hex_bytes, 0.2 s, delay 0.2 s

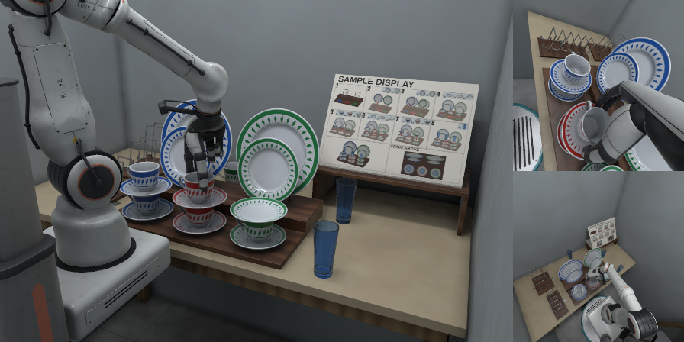R -151 448 1130, 5 99 -15, -29 16 94, 97, tips 21 7 177, 34 125 178, 9 125 178, -14 57 90, -30 55 82. Base. Camera 1367, 0 35 94, 100 -1 0

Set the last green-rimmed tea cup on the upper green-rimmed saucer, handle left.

8057DF6D780E82183445F8008008007F48178008018198008008008007FF80D806800800800
